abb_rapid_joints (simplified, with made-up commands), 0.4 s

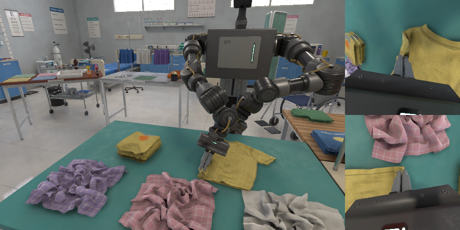R joints 68 -5 -66 33 -69 -57 107, 690 -101 820, 34 -29 -90, 1 -95 31, 2. L joints 74 15 -97 97 -49 -10 -15, 470 -49 844, 0 -53 -85, -2 85 -53, 3. Torso joints 751. Base. Camera 1306 -47 1277, -89 -25 -37, -27 96 0
T_ROB_R: MoveAbsJ [68.0,-5.3,-66.0,33.0,-69.1,-57.5,107.1], v10, fine, tool0;
T_ROB_R: g_MoveTo 2.3;
T_ROB_L: MoveAbsJ [73.7,15.1,-96.6,96.5,-48.7,-9.6,-15.3], v10, fine, tool0;
T_ROB_L: g_MoveTo 2.8;
Set_torso [750.7];
Set_base [0.0,0.0,0.0];

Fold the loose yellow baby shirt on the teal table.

T_ROB_R: MoveAbsJ [67.9,-6.6,-65.7,31.1,-67.2,-57.8,107.4], v20, fine, tool0;
T_ROB_R: g_MoveTo 0.0;
T_ROB_L: MoveAbsJ [72.1,17.8,-95.6,96.9,-48.4,-9.4,-11.9], v40, fine, tool0;
T_ROB_L: g_MoveTo 0.0;
